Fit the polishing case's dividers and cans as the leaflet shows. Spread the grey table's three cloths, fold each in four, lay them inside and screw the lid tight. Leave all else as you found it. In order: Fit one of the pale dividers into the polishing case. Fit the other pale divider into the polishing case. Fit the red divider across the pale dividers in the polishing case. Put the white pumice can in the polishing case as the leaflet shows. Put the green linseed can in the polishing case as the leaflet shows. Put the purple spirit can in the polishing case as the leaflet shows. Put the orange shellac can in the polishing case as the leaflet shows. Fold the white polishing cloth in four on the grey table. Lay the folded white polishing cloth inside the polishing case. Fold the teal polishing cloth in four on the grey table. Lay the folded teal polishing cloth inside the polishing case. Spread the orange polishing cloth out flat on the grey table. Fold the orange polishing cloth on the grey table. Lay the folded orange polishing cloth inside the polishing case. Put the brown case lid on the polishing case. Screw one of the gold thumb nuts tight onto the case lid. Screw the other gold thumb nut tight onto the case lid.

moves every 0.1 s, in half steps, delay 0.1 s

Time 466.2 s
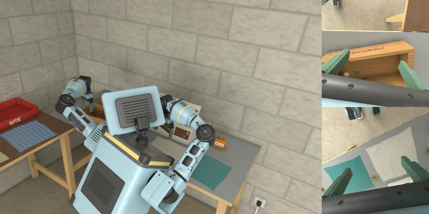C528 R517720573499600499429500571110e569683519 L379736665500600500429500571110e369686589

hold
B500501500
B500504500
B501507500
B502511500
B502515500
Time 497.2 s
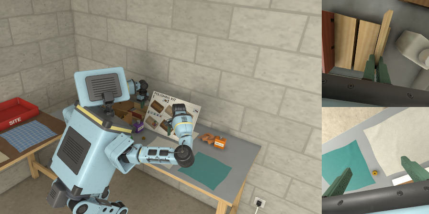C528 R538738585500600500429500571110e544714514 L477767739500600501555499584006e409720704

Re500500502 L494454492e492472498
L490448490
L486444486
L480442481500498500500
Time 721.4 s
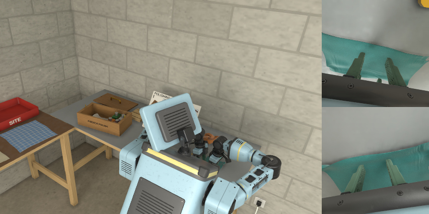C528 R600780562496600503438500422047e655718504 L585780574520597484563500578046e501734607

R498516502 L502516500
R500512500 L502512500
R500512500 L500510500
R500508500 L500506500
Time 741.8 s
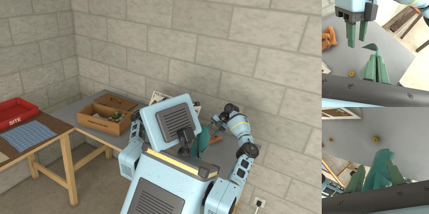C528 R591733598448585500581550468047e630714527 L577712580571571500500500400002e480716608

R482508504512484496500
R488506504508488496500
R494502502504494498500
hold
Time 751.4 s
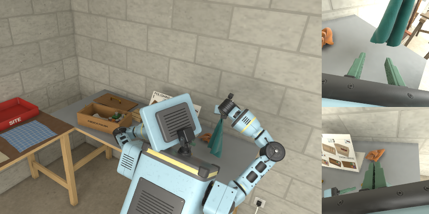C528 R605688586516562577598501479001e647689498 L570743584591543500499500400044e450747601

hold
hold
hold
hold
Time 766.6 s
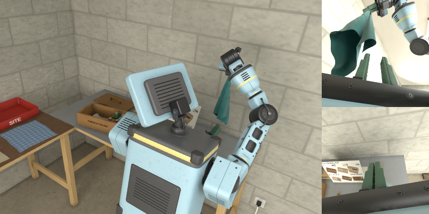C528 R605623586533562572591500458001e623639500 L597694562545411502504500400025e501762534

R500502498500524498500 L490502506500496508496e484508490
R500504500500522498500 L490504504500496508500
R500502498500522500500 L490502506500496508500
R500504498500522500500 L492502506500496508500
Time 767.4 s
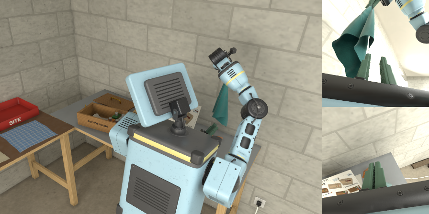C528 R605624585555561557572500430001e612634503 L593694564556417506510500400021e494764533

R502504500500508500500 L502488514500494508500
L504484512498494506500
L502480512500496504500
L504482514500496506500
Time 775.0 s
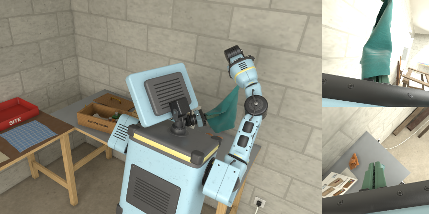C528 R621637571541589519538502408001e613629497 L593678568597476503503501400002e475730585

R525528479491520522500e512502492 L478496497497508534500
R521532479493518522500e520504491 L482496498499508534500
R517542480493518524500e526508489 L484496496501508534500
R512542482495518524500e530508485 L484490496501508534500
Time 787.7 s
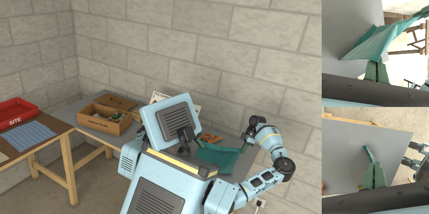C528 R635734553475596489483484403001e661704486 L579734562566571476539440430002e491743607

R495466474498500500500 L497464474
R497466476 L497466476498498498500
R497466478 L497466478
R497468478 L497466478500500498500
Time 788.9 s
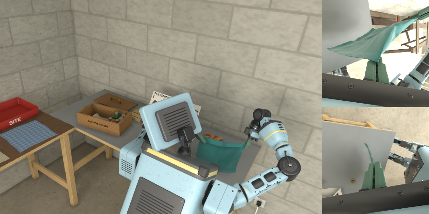C528 R633719542475596488483483403001e661697479 L577718551569568475538437432002e499731607

R500500500
hold
hold
hold
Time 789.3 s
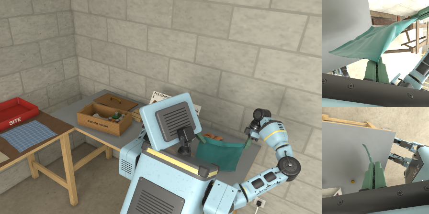C528 R633719542475596488483483403001e661697479 L577718551569568475538437432002e499731607

hold
hold
hold
hold
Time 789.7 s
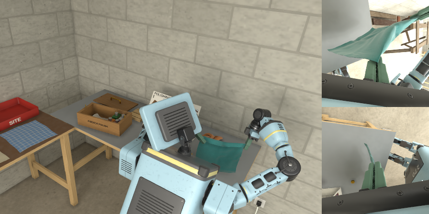C528 R633719542475596488483483403001e661697479 L577718551569569475538437432002e499731607

hold
hold
hold
hold
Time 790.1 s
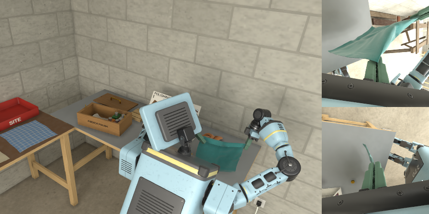C528 R633719542475596488483483403001e661697479 L577718551569569475538437432002e499731607

hold
hold
hold
R500502498 L500502498
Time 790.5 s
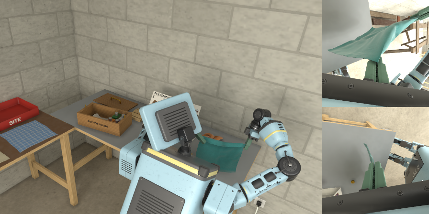C528 R633719542475596488483483403001e661697479 L577718551569569475538437432002e499731607

R500506496 L500506496
R498512492 L498512492
R496518488 L498518488
R496522486 L498522486
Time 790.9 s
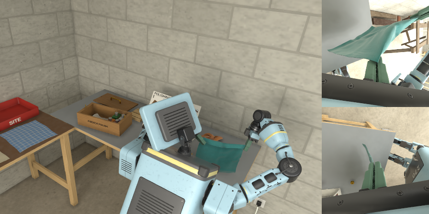C528 R633721540475596488482483403001e662699477 L577721549569568475538437432002e499732607

R498524488e506506484 L498524488
R500526500 L500524498502500500500
R502524510502500500500 L502524512
R505524524 L503526526502500500500
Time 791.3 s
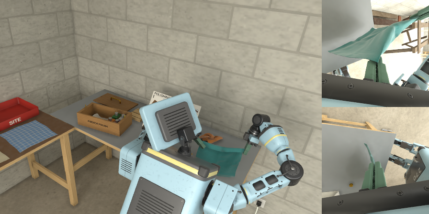C528 R633727540475596488483484403001e663701475 L577726548569569476538438431002e498736607

R507522536504500500500 L505524536502500502500
R507524542 L505522542504500502500
R507522542504500498500 L507524542
R509522544504500498500 L507524544504500500500
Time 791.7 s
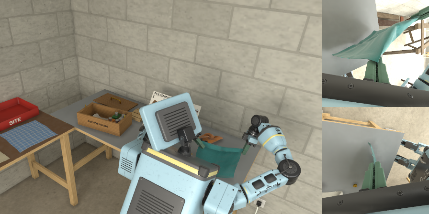C528 R634732548475596491483486403001e663703481 L578731557568570477538440430002e493741607

R507522544504500498500e491502528 L507524544506500500500
R507522544506500498500e491502526 L507522544506498500500
R509522546508500498500e491504528 L507522546506498500500
R507524544506500500500 L505522544506500502500
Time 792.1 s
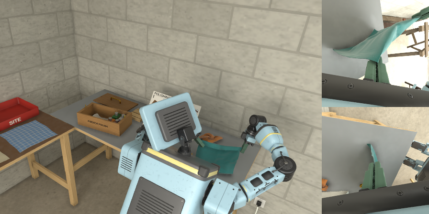C528 R636737558476597494483490402001e661704487 L580736567568571481539443427002e488744607

R507524542506500500500 L507524542506500502500
R507524540 L507526540
R507526536502500498500 L505526536504500500500
R505528532502500498500 L503528532504500502500
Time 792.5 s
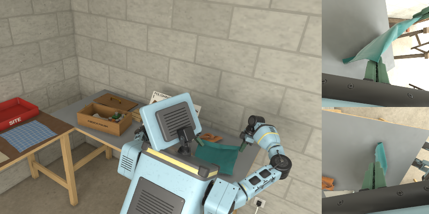C528 R637742567476597497483493402001e659706494 L581742576567572483539446425002e485747607

R505528528 L503530528
R505528526 L505530526500500502500
R503530526 L503530526500500504500
R503530524 L503530524500500504500
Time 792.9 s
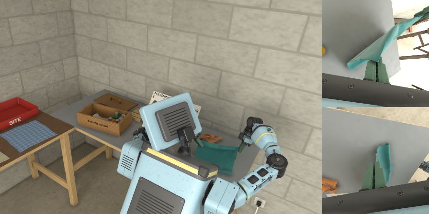C528 R638749573477597497483493402001e657710499 L582748582566573483540447425002e483750606

R505528522 L503530522
R503528520498500500500e489508520 L504530518498500502500
R502528516496502500500e489508522 L502528516496500504500
R502528514496502500500e489508522 L502528514496500504500
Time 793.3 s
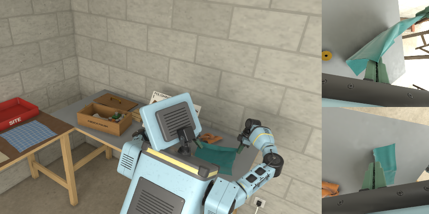C528 R639755578477597496482492402001e655712503 L583755586564575482541447426002e482753605

R504528512494500502500 L502528514496500504500e494508498
R504526512 L502526512496500504500
R502520510496500500500 L502520510496500502500
R500518506 L500518506496500502500
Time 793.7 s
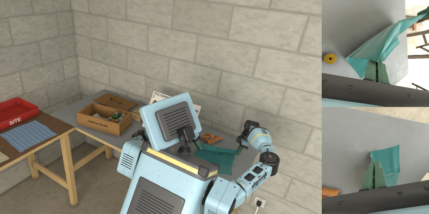C528 R640761580476597492482487402001e653714507 L584761589562576479542445428002e481755605

R500510506498500500500 L500510506498500502500
R502506504 L500506504
hold
hold
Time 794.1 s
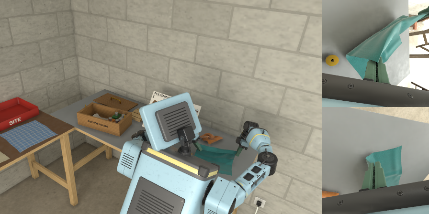C528 R640762581476597491482487402001e652715508 L583762590562576479542445428002e481756605

hold
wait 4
R498502500 L500502502
R498506500498502502500 L500506504498502500500
R496512500496504502500 L498512506498506500500
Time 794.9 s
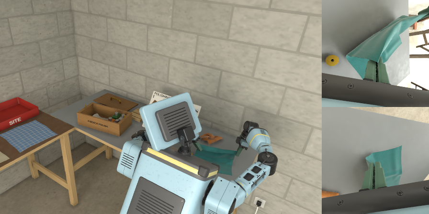C528 R639763581476597491482487402001e652716508 L583762590562576478542445428002e481756604

R496516500496504500500 L496516508498506500500
R494518500496504500500 L496520510498508500500
R492520500496506502500 L496522512498508500500
R492522500494506502500 L496520510496508500500
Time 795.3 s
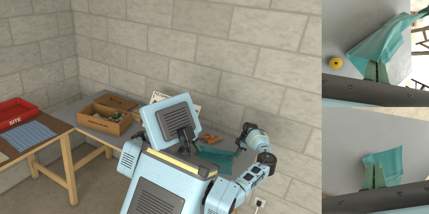C528 R638766581475596489479484404001e651718509 L583766592560575474538444426002e480758604

R494520496492506502500 L494520506496508502500
R492516490492504502500 L492518498498508502500
R490514484490502502500 L492512490498508502500
R489510476486502504500 L490508482498506502500
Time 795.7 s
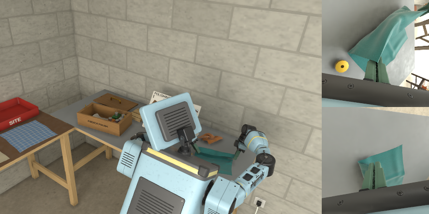C528 R637770579473595485476478405001e651720510 L581770592558575469534443426002e479760603

R489506472486500504500 L489506474498504502500
R489504472486500504500 L489506472498504502500
R487504470484500504500 L489504470498506502500
R489506470484500504500 L489506470
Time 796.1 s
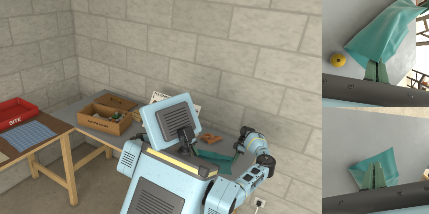C528 R634772573470592475476467409001e652721510 L579772587555576465532442425002e477761603

R491508472486500504500e504502494 L489508472500504502500
R491508474488500504500e504500494 L491508474498506502500e494502500
R491508474488500504500 L491510476
R491510476490500504500 L493510478500504502500
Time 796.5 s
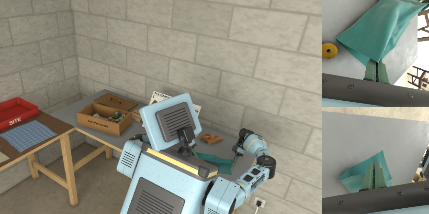C528 R632773567468588465477457412001e653722509 L577773581553576463530442425002e476762602

R491514476490500504500 L493514476498504502500
R493512476490500502500 L493512476498504502500
R493512478490500502500 L493512478
R493512480492500502500 L493512480500502502500
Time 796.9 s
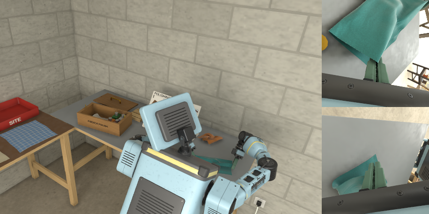C528 R630776561466584458478449416001e654724507 L575776575551576461529442424002e475764601

R495510480492500502500 L495512480498502502500
R496510482492500502500 L496510482498502502500
R496510484494500502500 L496508484498502502500
R496508488496500502500 L496508488
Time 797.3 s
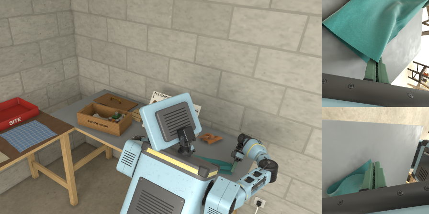C528 R629778558465581454479445419001e655726506 L574778571550577459529441425002e475765601

R496506490496500502500 L496506490500500502500
R498504494 L498504494
R500502496 L500502496
hold
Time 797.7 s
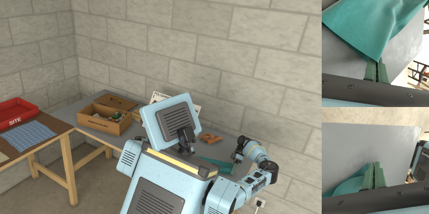C528 R628779556464580452479443420001e656727505 L573779569549577459529441425002e475766601

hold
hold
R500500502
R500500504 L500502502
R502502506
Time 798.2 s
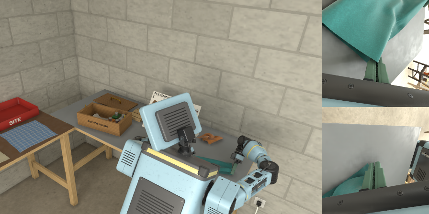C528 R628779556464580452479443420001e655727505 L573780569549577459529441425002e475766600

R502502508500500500510 L500502504500500500510
R502502508500500500505 L502502504500500500504
R502502508500500500505 L502502504
L500504504500500500497
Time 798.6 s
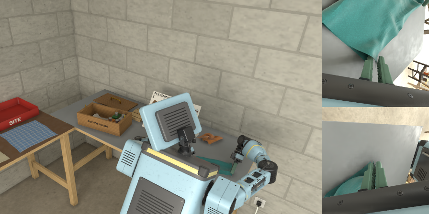C528 R629780558464580452479443420008e654727507 L573780570549577459529441425002e475766600

R500500502 L500502502
R500500500500500500497
hold
hold
